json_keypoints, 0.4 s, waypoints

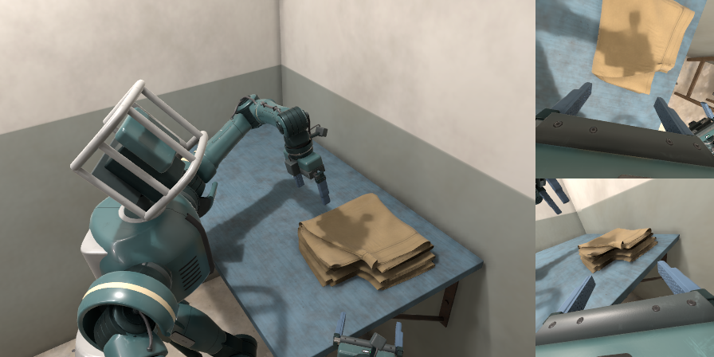R 524 -85 84, 20 97 -15, 98 -20 1, 110. L 396 222 228, 23 1 -97, 56 -82 13, 110. Base. Camera 395 -745 917, -10 83 -56, 100 8 -5
{"right": {"points": [501.0, -201.5, 102.7, 460.8, -72.4, 84.0, 588.2, -98.1, 84.8]}, "left": {"points": [367.7, 220.5, 344.6, 432.0, 168.7, 236.1, 359.1, 274.6, 219.8]}, "base": [0.0, 0.0, 0.000]}

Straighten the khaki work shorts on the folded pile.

{"right": {"points": [498.8, -215.1, 110.0, 458.7, -86.1, 91.1, 586.1, -111.9, 91.9]}, "left": {"points": [352.5, 233.8, 363.2, 415.8, 178.8, 255.6, 342.8, 284.3, 236.8]}, "base": [-0.1, 0.2, 0.000]}
